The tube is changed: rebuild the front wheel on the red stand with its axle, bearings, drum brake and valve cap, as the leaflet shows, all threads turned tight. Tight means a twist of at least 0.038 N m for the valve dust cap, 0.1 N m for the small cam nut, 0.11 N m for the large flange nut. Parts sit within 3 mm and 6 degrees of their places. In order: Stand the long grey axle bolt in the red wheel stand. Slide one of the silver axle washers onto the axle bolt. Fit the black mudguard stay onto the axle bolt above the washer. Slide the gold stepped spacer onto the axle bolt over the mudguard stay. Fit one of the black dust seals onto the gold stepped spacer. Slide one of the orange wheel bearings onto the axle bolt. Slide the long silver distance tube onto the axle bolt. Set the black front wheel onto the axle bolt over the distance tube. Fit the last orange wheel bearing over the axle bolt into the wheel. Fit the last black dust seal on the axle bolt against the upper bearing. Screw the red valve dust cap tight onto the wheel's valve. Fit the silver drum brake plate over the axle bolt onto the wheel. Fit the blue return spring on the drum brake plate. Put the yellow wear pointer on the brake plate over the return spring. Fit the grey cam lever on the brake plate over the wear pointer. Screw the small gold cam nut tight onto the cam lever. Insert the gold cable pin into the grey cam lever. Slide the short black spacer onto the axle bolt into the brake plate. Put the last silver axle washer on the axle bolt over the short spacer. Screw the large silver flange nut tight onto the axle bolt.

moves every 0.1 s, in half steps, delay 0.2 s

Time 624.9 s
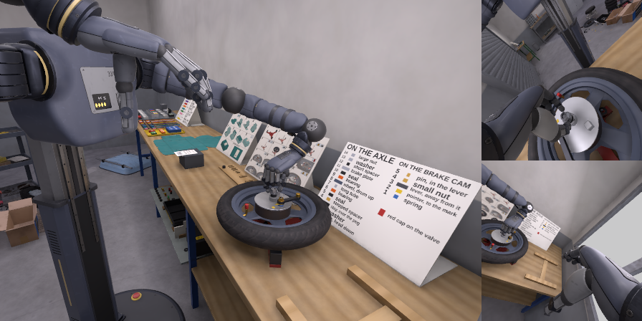C520 R474515346525597507593474527096t515489624i521603625m504605626r487605622l472603603e374502299 L530591440496600499595505530013t515473624i515433625m506456574r490460566l478461559e496527489

L500498502500428498500
L500498506500414500500
L500498504500410500500e472508606
L500498502498408500500
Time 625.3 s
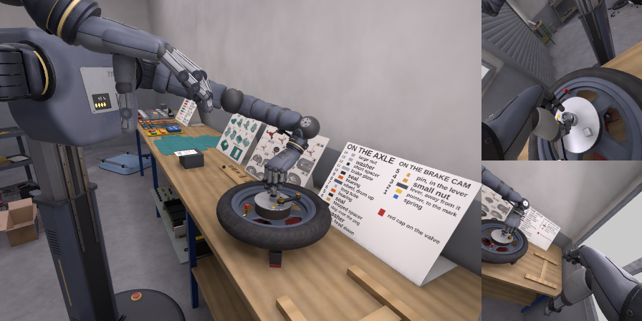C520 R474515346525597507593474527096t515489624i521603625m504605626r487605622l472603603e374502299 L530590440497600498573503568013t515473624i515433625m506456574r490460566l478461559e493530504

L498498500498408500500e466494596
L498498500498408500500
L498500502498416500500
L500502502498448500500
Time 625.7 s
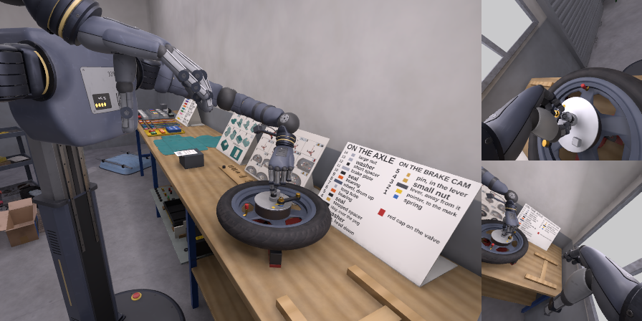C520 R474515346525597507593474527096t515489624i521603625m504605626r487605622l472603603e374502299 L530590441499600497506503600013t515473624i515433625m506456574r490460566l478461559e486529524

L500502500498480500500t500497500i500503500
Lt500496500i500504500
Li500504500
Lt500497500i500504500
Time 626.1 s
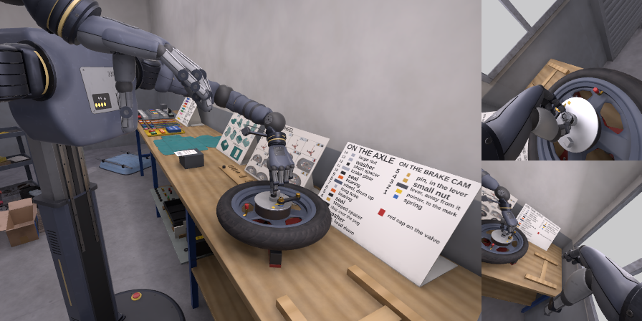C520 R474515346525597507593474527096t515489624i521603625m504605626r487605622l472603603e374502299 L530590441500600496490504599010t515471624i515435625m506456574r490460566l478461559e484528529

Lt500497500i500504500
Lt500497500i500504500
Lt500501500i500501500
Lt501489497i502512496m500500499r500500499l501500499
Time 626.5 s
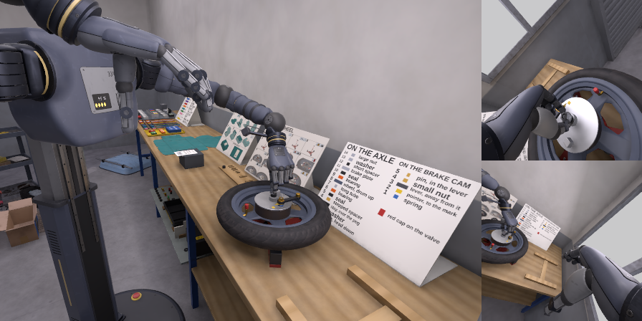C520 R474515346525597507593474527096t515489624i521603625m504605626r487605622l472603603e374502299 L530590441500600496490504599006t515468624i515438626m506456574r490460566l478461559e484528529

Lt502476491i504524490m500500497r500500497l501500497
Lt504468485i506531484
L500500500500502498500m500500497r500500497l501500497
L500500500500514498500i506531484m500500497r500500497
L500498500500526500500t503470486m500500497r500500497l500500498
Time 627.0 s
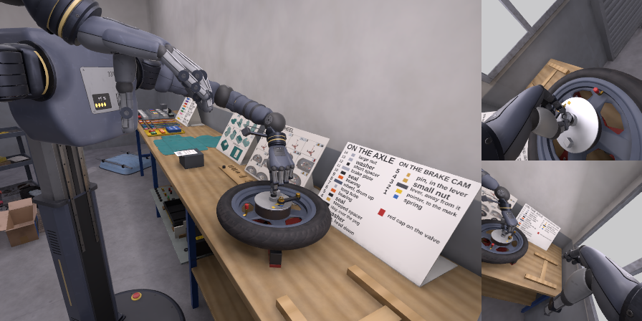C520 R474515346525597507593474527096t515489624i521603625m504605626r487605622l472603603e374502299 L530591441500600496490504599003t515466624i516440625m507456571r490460563l479461557e484528529

L500498500500532502500m500500497r500500497l500500498
L498500498500534500500
L498500500500532500500m500500497r500499497l500499498
L498500500500530500500
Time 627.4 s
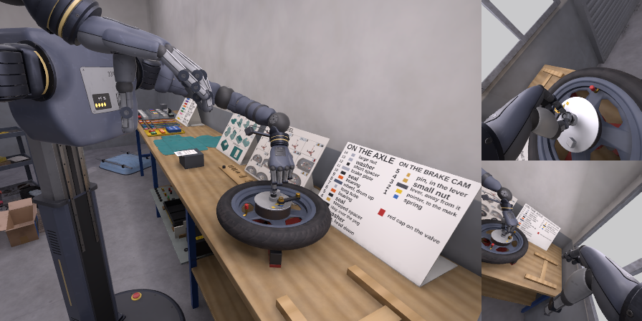C520 R474515346525597507593474527096t515489624i521603625m504605626r487605622l472603603e374502299 L530591441500600496512504599003t518466624i516440625m507456567r491460559l479460554e486529525

L498498500500520500500t498470486m500500497l500499498
Lr499499499
hold
hold
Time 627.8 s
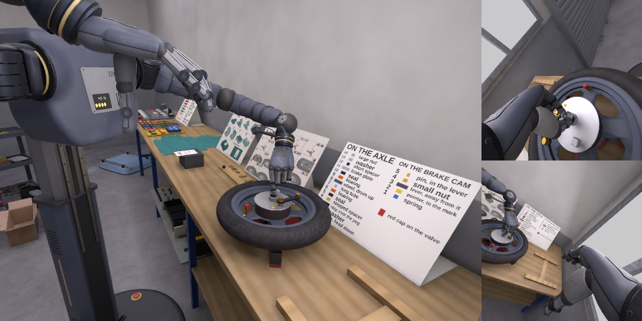C520 R474515346525597507593474527096t515489624i521603625m504605626r487605622l472603603e374502299 L530590440499600496526504596002t520466624i516440625m507456564r491459557l479459552e487530521

Lt497484495i503517494
Lt501500500i500501500r501500500
Lt500501500i500499500
L498500500t500502500i500498500
Lt500503499i500497499
Lt500503500i500497500
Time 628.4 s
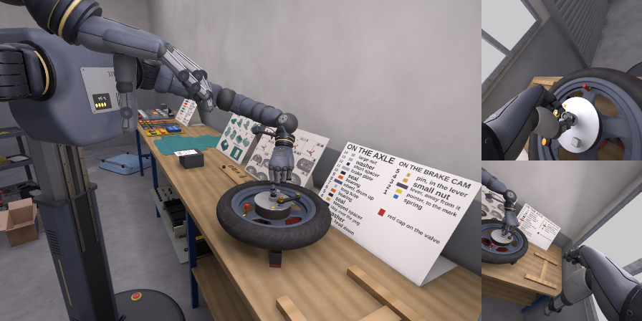C520 R474515346525597507593474527096t515489624i521603625m504605626r487605622l472603603e374502299 L530590440499600496527504596006t521468624i515438626m507456564r491458557l479459551e487530521

hold
Lt498502500m500502503r499500503l500502502
Lt496502500i500499500m500501507r499501504l500502505
Lm500499505
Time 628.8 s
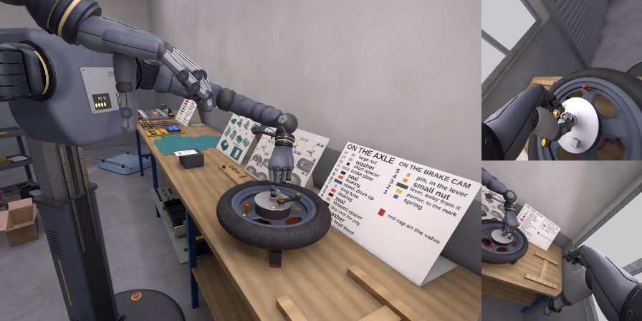C520 R474515346525597507593474527096t515489624i521603625m504605626r487605622l472603603e374502299 L530590440499600496527504596010t520471624i515435626m507456564r491459558l479460552e487530521

Lt497501501m500500504r500501505
Lm500500502r500500505l501500502
Lm499500502r500500504
Lt499500500m499500502l501500502
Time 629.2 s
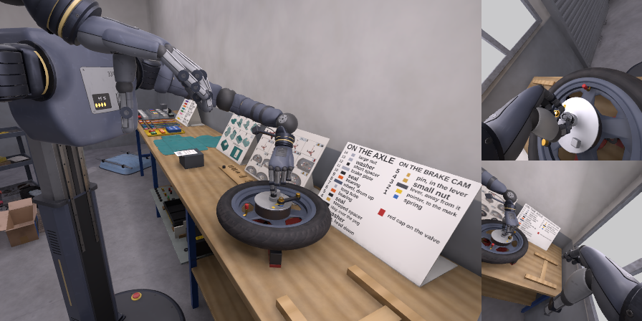C520 R474515346525597507593474527096t515489624i521603625m504605626r487605622l472603603e374502299 L530590440499600496527504596012t516473625i515434625m507457571r490460565l479461557e487530521

Lm500500502l500500502
L500500502500488500500m500500502e498492510
L500500502500470500500m500499502
L500500502500456500500
L498500500500452500500
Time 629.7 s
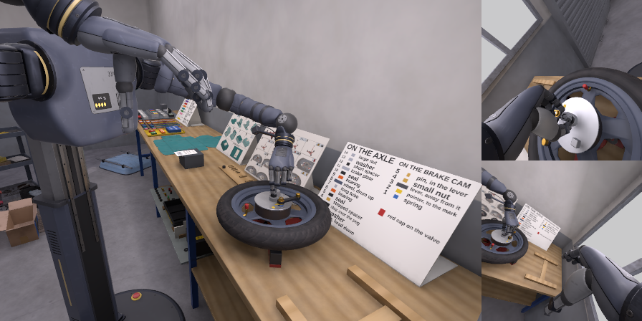C520 R474515346525597507593474527096t515489624i521603625m504605626r487605622l472603603e374502299 L530590441499600496516504599013t515473625i515434625m506457573r490460566l479461559e486529524

L498500500498462500500t500494500i500505500
L500500500498482500500
L500500500t500495500i500505500
Lt500495500i501506500
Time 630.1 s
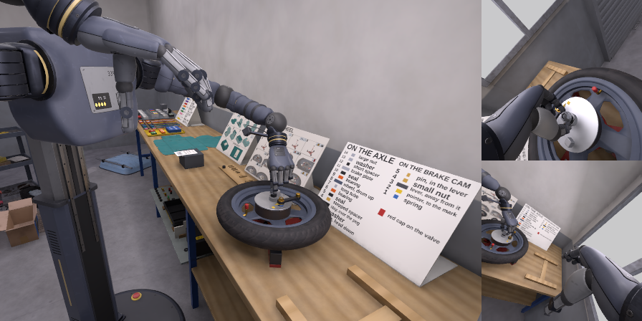C520 R474515346525597507593474527096t515489624i521603625m504605626r487605622l472603603e374502299 L530591441500600495490505599009t515470625i516436626m506456574r490460566l479461559e484528529

Lt500494498i501507498
Lt502481493i503518493m500500498r500500498l500499498
Lt503470486i505528486m500500497r500500497l501500497
Lt504468485i506531484m500500497r500500497l501499497
